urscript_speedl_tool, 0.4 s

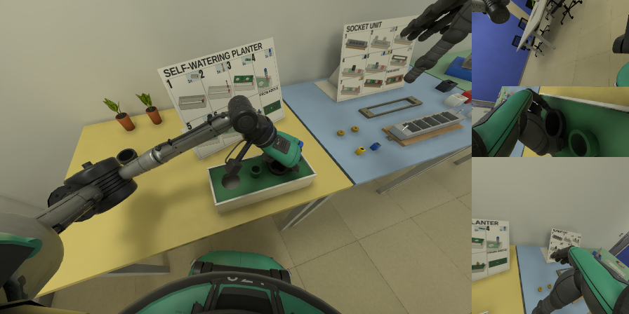R 305 116 309, -15 94 31, 35 -24 91, 96, tips 15 -12 123, 21 106 124, 4 106 125, -13 107 122, -28 104 102. L 123 389 249, 12 95 29, -91 0 41, 39, tips 14 -7 124, 13 -78 125, 6 -44 63, -10 -43 56, -22 -42 51. Base. Head 5 46. Camera 469, -1 81 59, 100 1 0

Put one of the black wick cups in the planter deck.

speedl(in_tool([0.000, 0.000, 0.000, 0.00, 0.00, 0.00]), a=5) # right
rq_move(0) # right
set_thumb([0.000, 0.000, 0.000]) # right
set_index([0.000, 0.000, 0.000]) # right
set_middle([0.000, 0.000, 0.000]) # right
set_ring([0.000, 0.000, 0.000]) # right
set_little([0.000, 0.000, 0.000]) # right
speedl(in_tool([-0.026, 0.034, -0.106, -0.01, 0.00, -0.04]), a=5) # left
rq_move(88) # left
set_thumb([0.004, 0.037, 0.000]) # left
set_index([0.002, -0.051, 0.000]) # left
set_middle([0.000, 0.000, 0.015]) # left
set_ring([0.001, 0.006, 0.019]) # left
set_little([0.001, 0.006, 0.017]) # left
set_base([0.000, 0.000, 0.000])
set_head([0.00, 0.00])
